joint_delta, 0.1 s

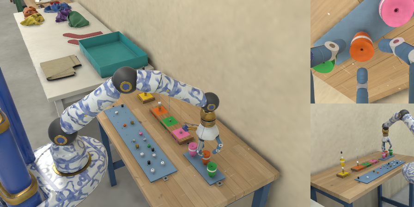R joints 41 46 -1 72 1 62 -47, 488 -377 89, 0 0 -100, 100 9 0, 51, tips 0 -34 146, 29 17 146, -29 17 146. Torso joints 514. Base. Camera -287 -910 979, 56 60 -57, 71 -71 -5

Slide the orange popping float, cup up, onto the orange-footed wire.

R500511500513500476500492t500504500i496498500m504498500 B500500500
